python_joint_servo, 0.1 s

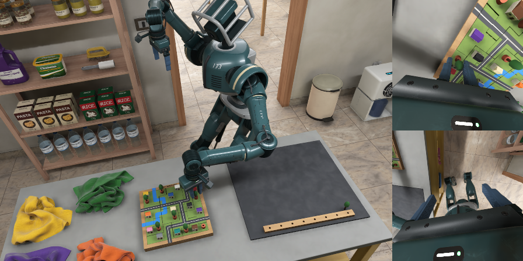R joints 148 17 -106 86 -36 98 -115, 350 -42 405, 0 0 -100, 0 -100 0, 110. L joints 61 62 -53 83 -105 98 107, 487 434 63, 0 0 -100, 100 2 0, 26. Torso joints 364. Base. Camera 782 1081 1090, -33 -65 -69, -86 51 -8
right.servo_j([2.589, 0.303, -1.858, 1.504, -0.621, 1.719, -2.013])
right.gripper.move(0.110)
left.servo_j([1.059, 1.083, -0.928, 1.455, -1.830, 1.717, 1.868])
left.gripper.move(0.026)
torso.move(0.364)
base.move(0.000, 0.000, 0.000)

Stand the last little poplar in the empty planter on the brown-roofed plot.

left.servo_j([1.094, 1.091, -0.915, 1.462, -1.817, 1.764, 1.866])
left.gripper.move(0.030)
